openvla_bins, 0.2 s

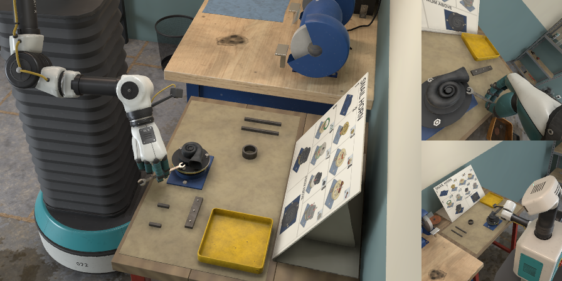R -127 83 1378, 7 75 66, 31 61 -73, 3, tips 15 36 124, 24 53 125, 7 56 126, -10 43 56, -22 42 51. Base. Camera 1010, 0 -76 -65

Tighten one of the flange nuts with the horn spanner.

127 116 142 128 184 177 0 129 128 127 128 128 128 128 127 127 128 128 128 128 128 128 128 128 128
